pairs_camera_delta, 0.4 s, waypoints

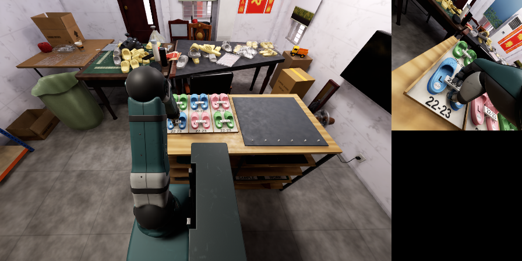R -138 -55 942, 0 62 78, 0 -78 62, 24, tips 15 26 124, 21 65 124, 4 65 124. Base. Head -90 50. Camera 746, 0 -64 -76

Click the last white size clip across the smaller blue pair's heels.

position x=+1 y=+6 z=+2 rotation rx=-1.6 ry=+0.1 rz=-0.2 grip=+28 thumb thumb_x=+0 thumb_y=-12 thumb_z=+0 index index_x=+1 index_y=+22 index_z=+2 middle middle_x=+0 middle_y=+21 middle_z=+3 | base forward=+0 left=+0 turn_left=+0.0
